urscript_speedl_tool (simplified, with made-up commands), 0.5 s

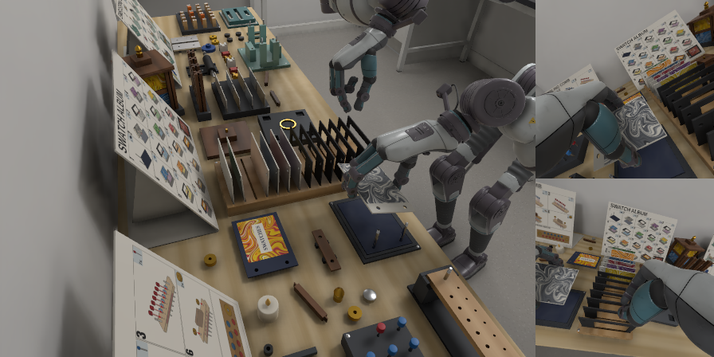R 200 477 786, 8 95 -29, -99 6 -8, 0, tips 21 45 153, 24 71 155, 9 54 93. L 214 528 558, -27 96 -2, 92 27 29, 98, tips 22 2 154, 29 -117 155, 6 -115 155. Base. Camera 650, 0 67 74, 100 1 0

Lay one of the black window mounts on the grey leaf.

right: speedl(in_tool([-0.063, -0.023, 0.054, -0.11, 0.02, -0.03]), a=5)
right: rq_move(254)
right: set_thumb([0.000, 0.000, 0.000])
right: set_index([0.000, 0.000, 0.000])
right: set_middle([0.000, 0.000, 0.000])
left: speedl(in_tool([-0.012, 0.038, 0.047, -0.51, 0.05, 0.00]), a=5)
left: rq_move(78)
left: set_thumb([0.000, 0.000, 0.000])
left: set_index([0.000, 0.000, 0.000])
left: set_middle([0.000, 0.000, 0.000])
set_base([0.000, 0.000, 0.000])
